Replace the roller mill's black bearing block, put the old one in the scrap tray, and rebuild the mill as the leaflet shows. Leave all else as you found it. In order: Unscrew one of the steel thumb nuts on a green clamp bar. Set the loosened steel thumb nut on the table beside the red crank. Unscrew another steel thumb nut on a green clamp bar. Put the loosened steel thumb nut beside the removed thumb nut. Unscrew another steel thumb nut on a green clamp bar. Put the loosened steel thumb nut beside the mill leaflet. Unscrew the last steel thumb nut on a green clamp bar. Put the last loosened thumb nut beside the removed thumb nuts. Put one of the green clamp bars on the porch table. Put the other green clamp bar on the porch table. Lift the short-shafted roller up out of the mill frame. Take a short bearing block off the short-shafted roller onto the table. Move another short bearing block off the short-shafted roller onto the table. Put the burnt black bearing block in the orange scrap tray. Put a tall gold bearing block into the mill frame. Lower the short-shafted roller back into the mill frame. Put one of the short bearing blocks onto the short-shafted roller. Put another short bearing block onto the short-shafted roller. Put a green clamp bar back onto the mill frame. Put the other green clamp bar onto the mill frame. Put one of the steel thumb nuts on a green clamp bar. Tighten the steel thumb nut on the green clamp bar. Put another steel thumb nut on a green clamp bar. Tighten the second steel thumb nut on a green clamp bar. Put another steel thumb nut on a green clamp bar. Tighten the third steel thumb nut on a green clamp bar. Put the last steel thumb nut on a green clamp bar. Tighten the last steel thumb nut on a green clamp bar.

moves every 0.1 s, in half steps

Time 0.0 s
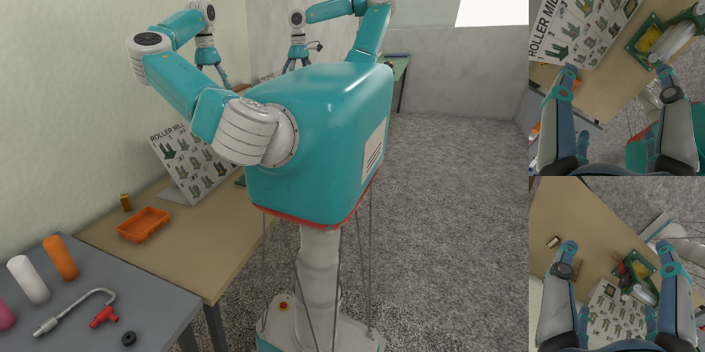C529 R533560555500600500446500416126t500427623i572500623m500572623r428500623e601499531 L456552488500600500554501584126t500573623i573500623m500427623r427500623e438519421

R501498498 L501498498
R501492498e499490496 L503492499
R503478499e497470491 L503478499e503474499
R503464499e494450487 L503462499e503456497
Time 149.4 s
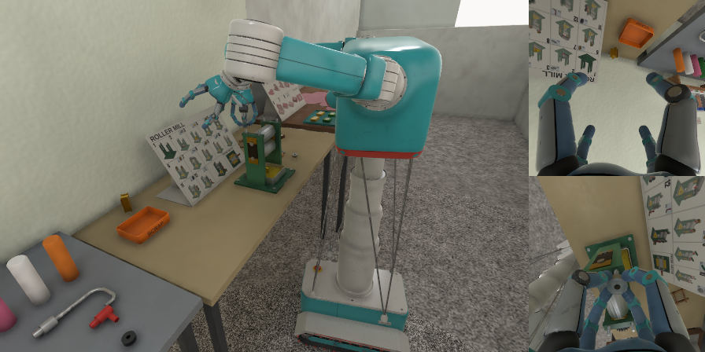C529 R478590507500600499497501600022t500482622i518500622m500518622r483500622e521538564 L450562459424564508538554425104t500559623i559500623m500442624r441500623e497516384

hold
hold
R508486509500504500500
R517476520500510500500
R533480546499516502500
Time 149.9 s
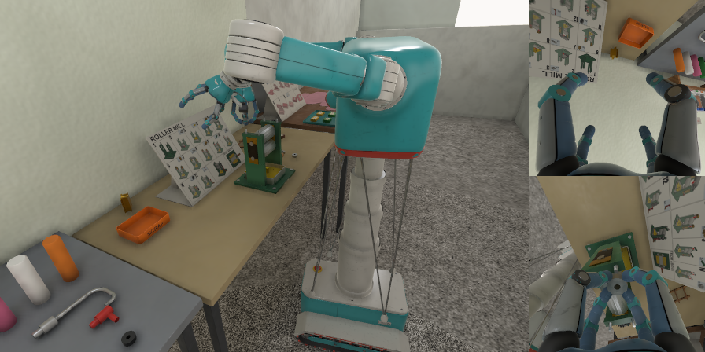C529 R479588509500600499501501600022t500483622i518500622m500518622r483500622e522537567 L450562459424564508538554425104t500559623i559500623m500442624r441500623e497516384

R551492571499520502500
R560500587500522500500
R562502587501524498500
R563502585501524498500
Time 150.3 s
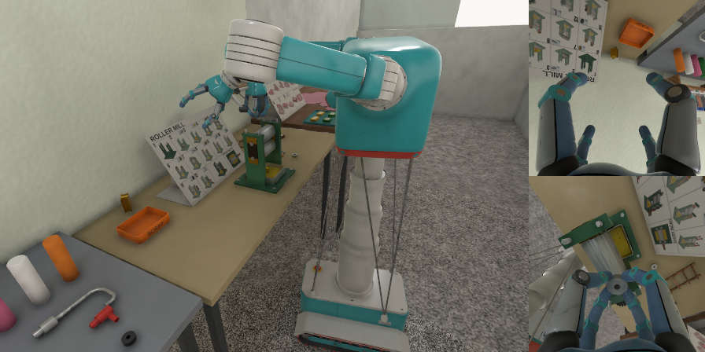C529 R491587526500600499517501599022t500483622i518500622m500518622r483500622e529537587 L450562459424564508538554425104t500559623i559500623m500442624r441500623e497516384

R563502585500524500500i483499491r517499491
R564502588500522500500i483499491r517499491
R562502589501522498500i483499491r517499491
R560508587501524498500i483499491r517499491
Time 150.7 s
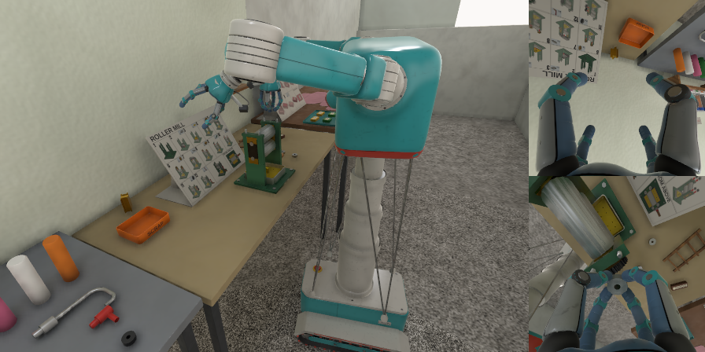C529 R505588545500600499533501594022t500483622i518500622m500518622r483500622e542537606 L450562459424564508538554425104t500559623i559500623m500442624r441500623e497516384

R561516585500524500500i483499491r517499491
R558532580500526500500i483499492r517499492
R554548574501526498500i483499492r517499492
R546564565501526498500i483499492r517499492
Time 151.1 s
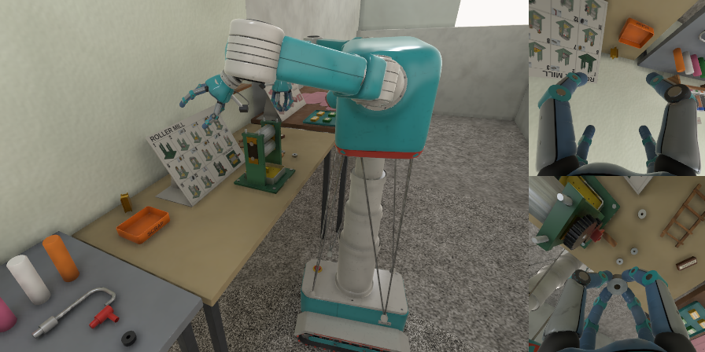C529 R517595562500600499551500586022t500483622i518500622m500518622r483500623e559539620 L450562459424564508538554425104t500559623i559500623m500442624r441500623e497516384

R538576557500524500500i483498491r517498491
R535586549500524500500i483498491r517498491
R532590544500524500500i483498491r517498491
R531590541500524500500i483498491r517498491
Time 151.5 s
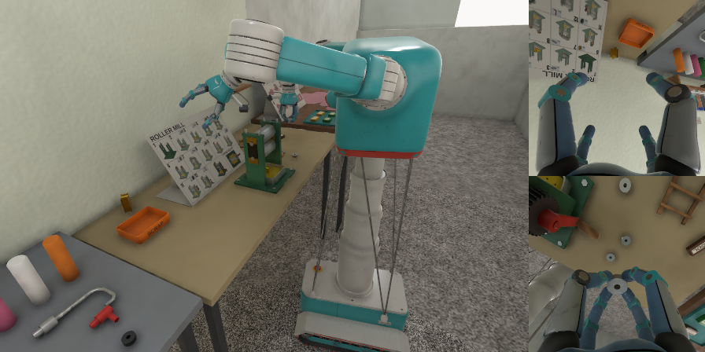C529 R525613573500600500565500576022t500483622i518500622m500518622r483500623e572546626 L450562459424564508538554425104t500559623i559500623m500442624r441500623e497516384

R529590541500524500500i483498491r517498491
R528594538500524500500i483498491r517498491
R526594536499524502500i483498491r517498491
R520592528497522501500i483498491r517498491
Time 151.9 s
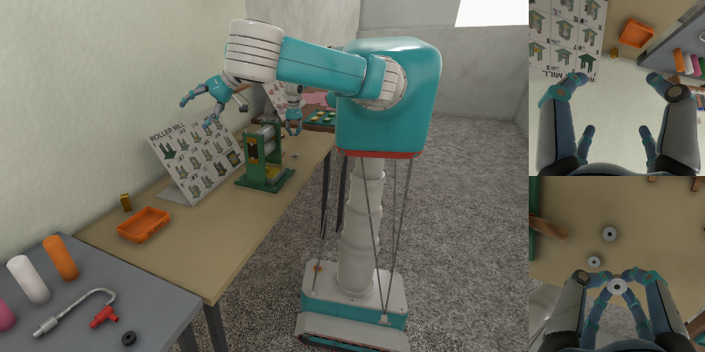C529 R532634581500600500578500563022t500483622i518500622m500518622r483500623e580554628 L450562459424564508538554425104t500559623i559500623m500442624r441500623e497516384

R512586521500520500500i483498491r517498491
R507572511500516500500i483498491r517498491
R503554503500510500500i483498491r517498491e496528492
R503540499i483498491r517498491e494518494
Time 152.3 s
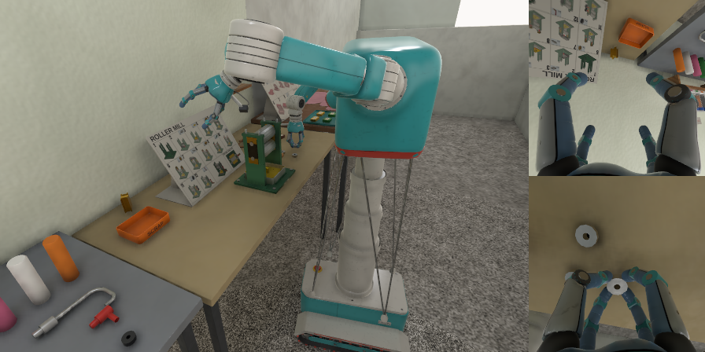C529 R534650585501600500585500553022t500483622i518500622m500518622r483500623e581562627 L450562459424564508538554425104t500559623i559500623m500442624r441500623e497516384

R501528498i483498492r517498491
Ri483498492r517498491
R502502501i483498492r517498491
Ri483498491r517498491
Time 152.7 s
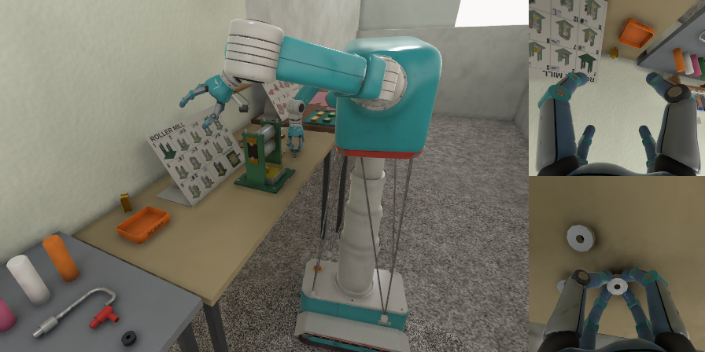C529 R534654584501600500585500553022t500483622i518500622m500518622r483500622e580564626 L450562459424564508538554425104t500559623i559500623m500442624r441500623e497516384

R502498501499502502500i483498491r517498491
Ri483498491r517498491
R501498498500500500500i483498491r517498491
Ri483498491r517498491
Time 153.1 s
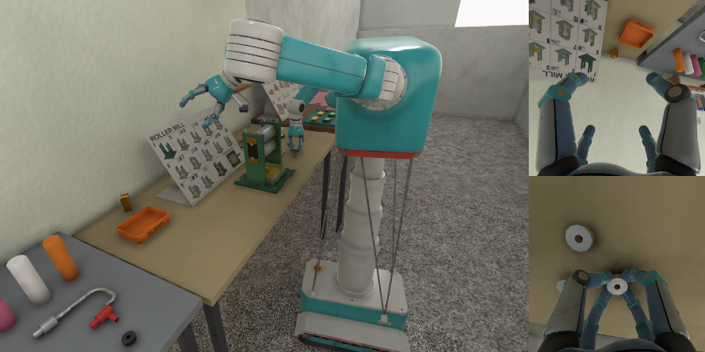C529 R534654585500600500585500552022t500483622i518500622m500518622r483500623e581564626 L450562459424564508538554425104t500559623i559500623m500442624r441500623e497516384

Ri483498491r517498491
R500502500i483498491r517498491
R500504500i483498491r517498491
R502506501i483498491r517498491
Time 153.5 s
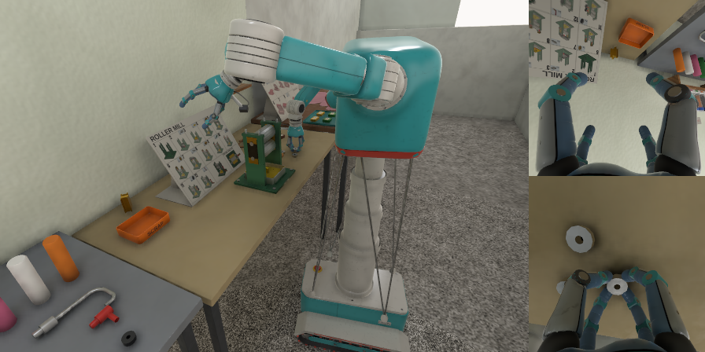C529 R534654584500600500585500553022t500483622i518500622m500518622r483500622e581565626 L450562459424564508538554425104t500559623i559500623m500442624r441500623e497516384

R502506501i483498492r517498492
R502498501i483498492r517498492
Ri483498492r517498492
Ri483498491r517498491
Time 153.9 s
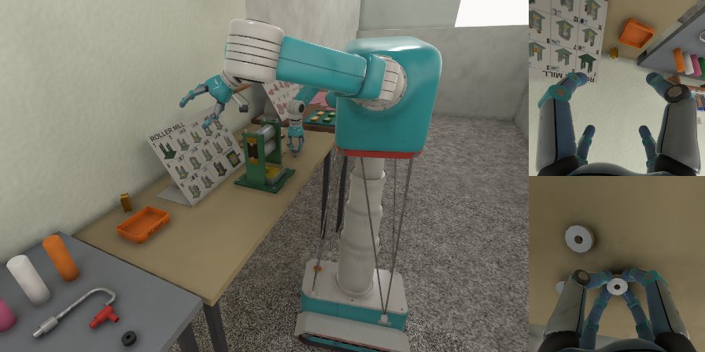C529 R534654585500600500585500553022t500483622i518500622m500518622r483500623e581565626 L450562459424564508538554425104t500559623i559500623m500442624r441500623e497516384

Ri483498491r517498491
Ri483497491r517497491
Ri483497491r517497491
Rt500508496i489498495m500490495r511498495
Rt500501499i498500499m500498499r502500499
Rt500499500i501500500m500501500r499500500
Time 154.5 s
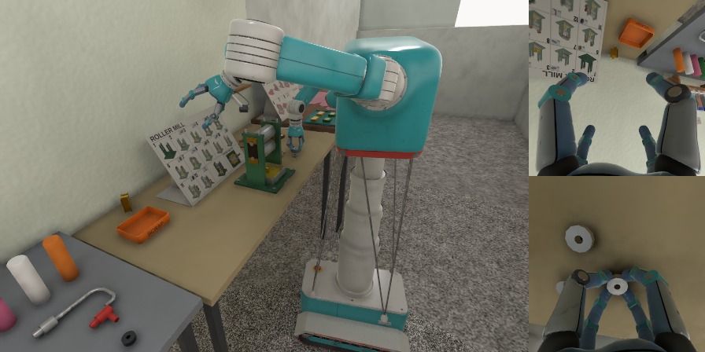C529 R534654585500600500585500553023t500482622i519500623m500519622r482500623e581565626 L450562459424564508538554425104t500559623i559500623m500442624r441500623e497516384

Rt500498500i502500500m500502500r498500500
Rt500497500i503500500m500503500r497500500
Rt500494500i505500500m500506500r493500500
Ri505500500r493500500
Rt500496500i504500500m500504500
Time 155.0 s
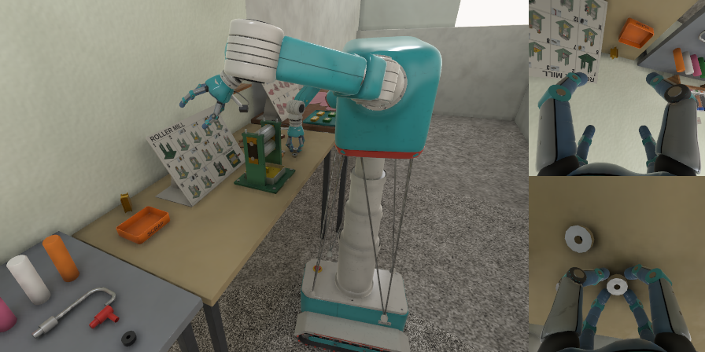C529 R534654585500600500585500553035t500476622i524500623m500524622r476500623e581565626 L450562459424564508538554425104t500559623i559500623m500442624r441500623e497516384

Rt500498501m500502501
hold
Rm500501501
hold
hold
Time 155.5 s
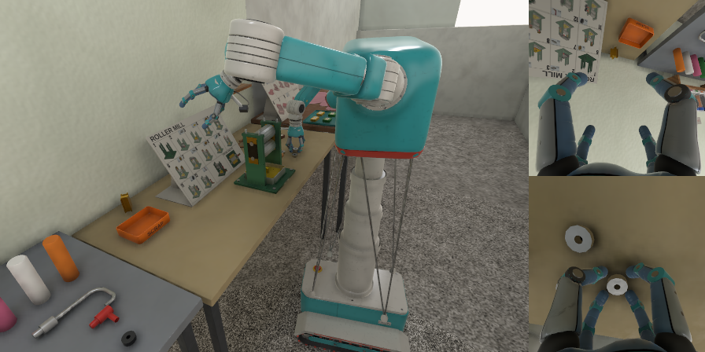C529 R534654585500600500585500553039t500474623i526500623m500526623r473500623e581565626 L450562459424564508538554425104t500559623i559500623m500442624r441500623e497516384

R502484501
R502470501
R501468498
R503474499
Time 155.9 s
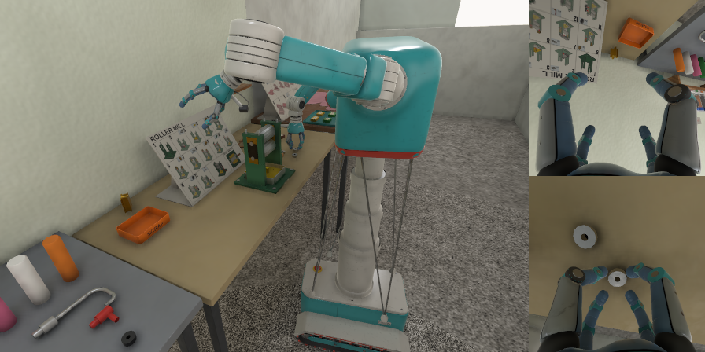C529 R534650585500600500585500553039t500474623i526500623m500527623r473500623e581562627 L450562459424564508538554425104t500559623i559500623m500442624r441500623e497516384

R502484501
hold
hold
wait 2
Rt500499500i501500501
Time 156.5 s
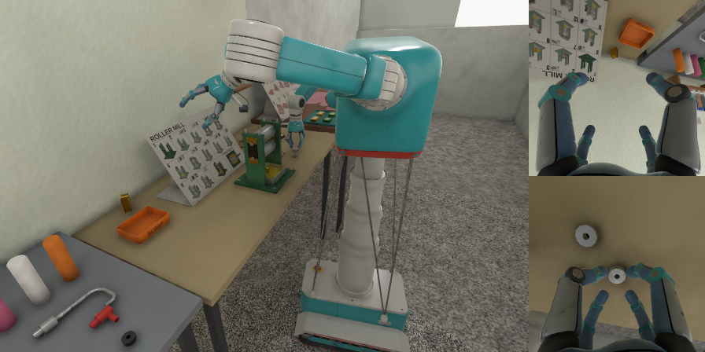C529 R534648585500600500585500553039t500474623i526500623m500527623r473500623e582561627 L450562459424564508538554425104t500559623i559500623m500442624r441500623e497516384

Rt500493502i511500503m500507502r489500503
Rt500478504i528500504m500521504r473500504
Rt500465502i550500497m500536502r450500497
Rt500466499i552500489m500538498r448500489
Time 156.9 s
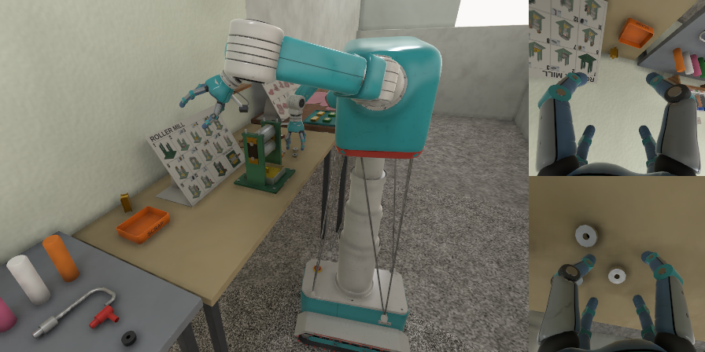C529 R534648585500600500585500553092t500446627i563500627m500552627r438500626e582561627 L450562459424564508538554425104t500559623i559500623m500442624r441500623e497516384

Rt500474496i537500487m500528496r458500483
Ri520500489r477500486
Ri509500493r489500492
Rr493500494
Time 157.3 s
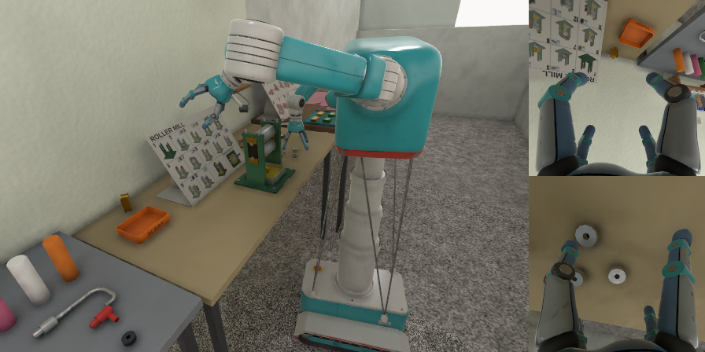C529 R534648585500600500585500553126t500427624i589500614m500573624r408500612e581561627 L450562459424564508538554425104t500559623i559500623m500442624r441500623e497516384

R501496498t500504499i507500494m500496499
R501480498500504500500t500512500m500488500
R499460496500508500500
R495436488500514500500t500509500m500493500
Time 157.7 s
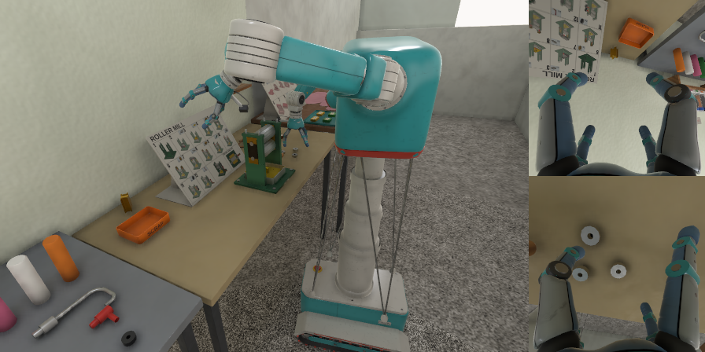C529 R533642584500600500587500549110t500438624i594500611m500562624r404500609e582559627 L450562459424564508538554425104t500559623i559500623m500442624r441500623e497516384

R490416478500520500500t500501501i502500498m500496501r501500501
R483404467500524500500t500497499i502500498m500499499r500500499
R479406460500526500500t500500499m500497499r500500499
R476404457501526498500t500503499m500498499r499500499
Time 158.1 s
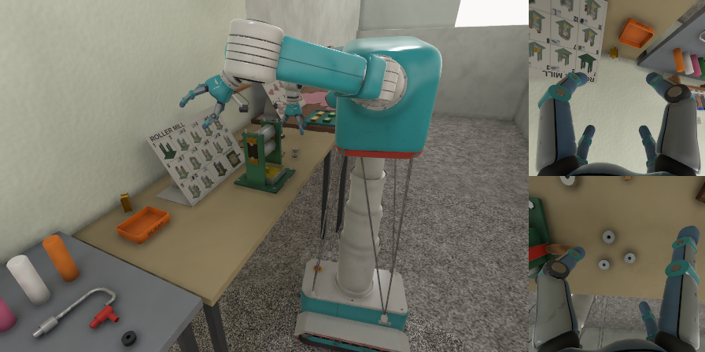C529 R529623576500600499595501532106t500439623i593500611m500558623r405500609e578553628 L450562459424564508538554425104t500559623i559500623m500442624r441500623e497516384

R477406455501524498500t500503500m500497500r499500500e450466486
R475406454500524500500t500509501i501500499m500488501r501500501
R476408452500524500500t500502500i503500497m500496500r501500501
R471412447500524500500m500503500
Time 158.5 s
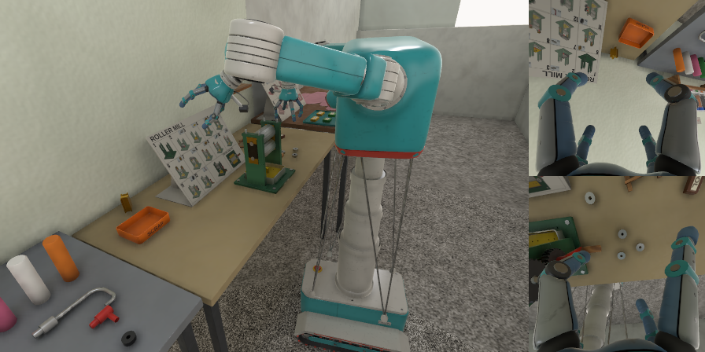C529 R523602566500600500599500515093t500445624i593500611m500551624r404500609e567546624 L450562459424564508538554425104t500559623i559500623m500442624r441500623e497516384

R467420439500526500500
R460436428500528500500i502500498
R455450418500528500500t500499500
R452470415500526500500
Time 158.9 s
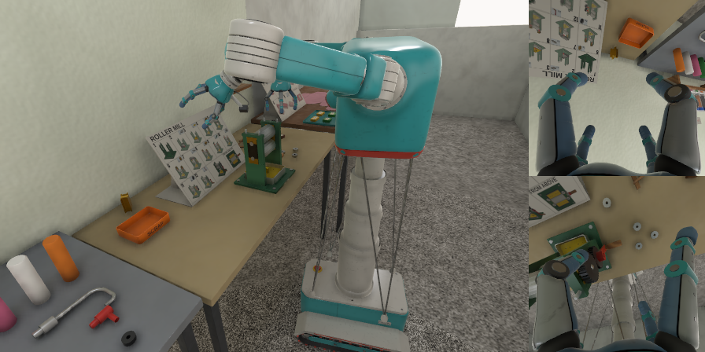C529 R514591552500600500600500497101t500443623i592500612m500557624r404500609e550542614 L450562459424564508538554425104t500559623i559500623m500442624r441500623e497516384

R449484410500524500500i502500498
R448492408500524500500i504500496
R448494408499524502500
R448496408499524502500
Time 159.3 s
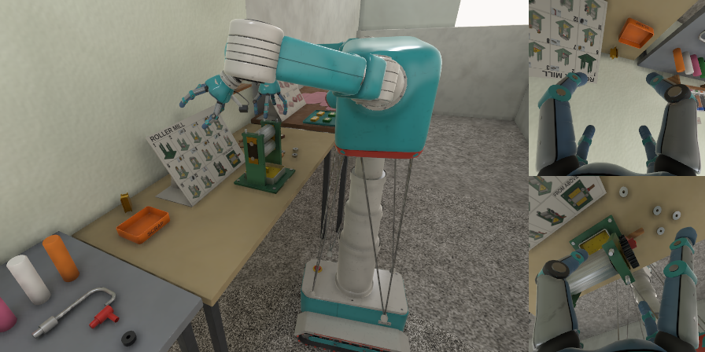C529 R501589531500600500597500476102t500442623i592500612m500557624r404500609e534542597 L450562459424564508538554425104t500559623i559500623m500442624r441500623e497516384

R448494408499524502500
R448494408499524502500
R449496410499524502500
R455500418498522499500
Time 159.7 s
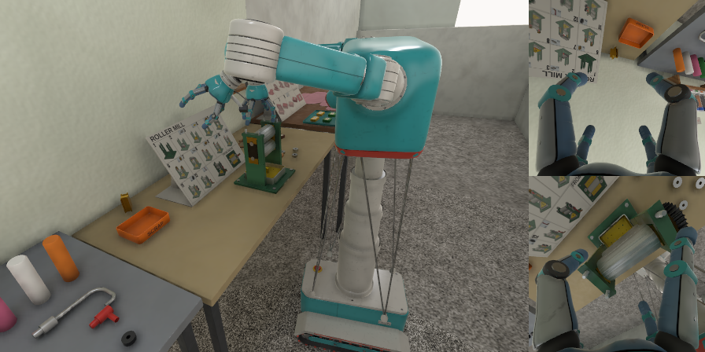C529 R489588511500600500591500459102t500442623i592500612m500557624r404500609e524541576 L450562459424564508538554425104t500559623i559500623m500442624r441500623e497516384

R465504434498520499500
R479510460
R492516480
R497512495499500502500
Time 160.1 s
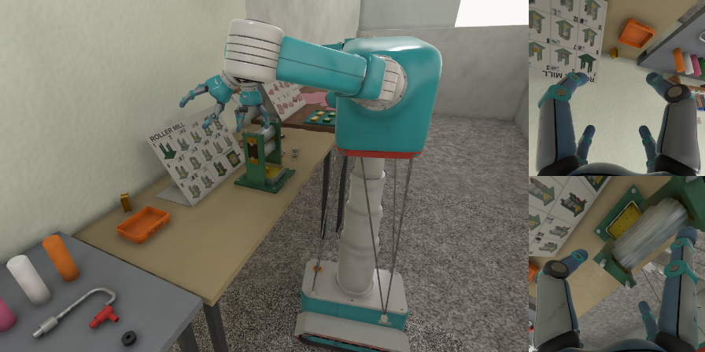C529 R485590504501600500588499453102t500442623i592500612m500557624r404500609e522541565 L450562459424564508538554425104t500559623i559500623m500442624r441500623e497516384

hold
hold
hold
hold
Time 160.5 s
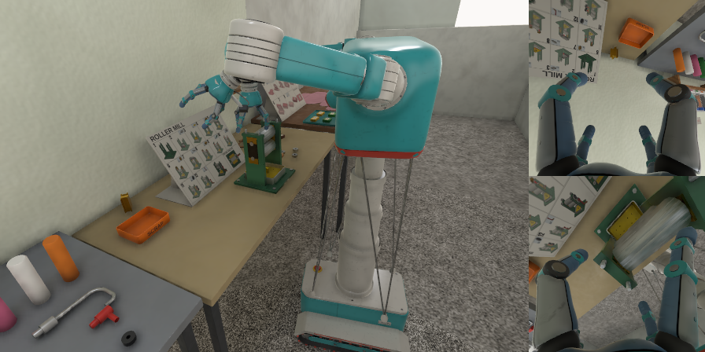C529 R484591504500600500588500453102t500442623i592500612m500557624r404500609e522542565 L450562459424564508538554425104t500559623i559500623m500442624r441500623e497516384

R501508498
R501520498t500503500m500498500
R501528498t500504500i504500497m500495500r501500501
R502530501t500502500m500498500r499500500
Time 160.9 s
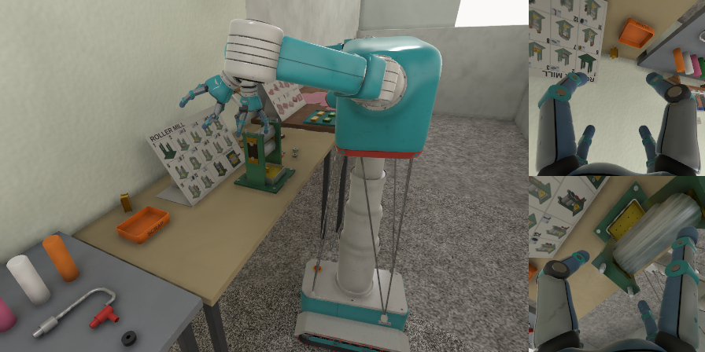C529 R484596504500600500588500453096t500445623i594500611m500555623r404500609e522544565 L450562459424564508538554425104t500559623i559500623m500442624r441500623e497516384

R502526501t500503500m500496500r500500501
R501518498t500499500i502500498m500501500r500500499
Rt500499500
R502502501t500499500r499500499
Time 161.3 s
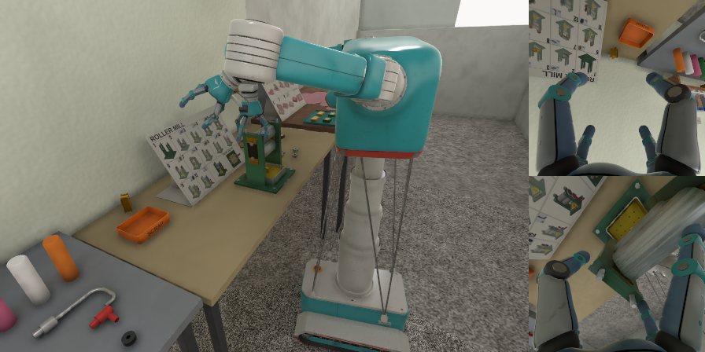C529 R484599503500600500588500453096t500445623i596500609m500555624r405500609e522546565 L450562459424564508538554425104t500559623i559500623m500442624r441500623e497516384

Rt500504500m500497500
Rt500505500m500491500
Rt500505500m500496500
Rm500496500
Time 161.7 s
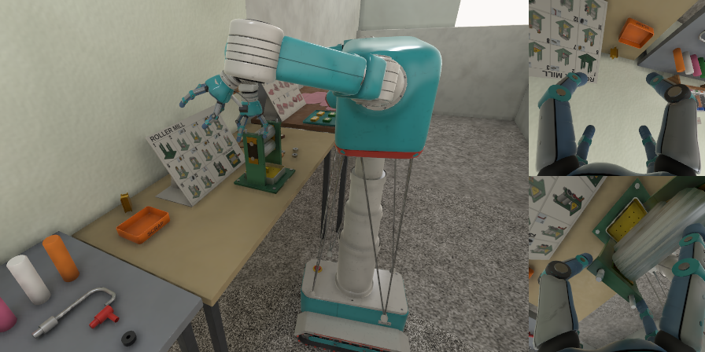C529 R484600504500600500588500453087t500449623i596500608m500550624r404500608e522546565 L450562459424564508538554425104t500559623i559500623m500442624r441500623e497516384

Rm500502500
Rt500497500m500499500
Rt500501500i499500501m500493500r501500501
Rt500507500i495500504m500487499r504500504
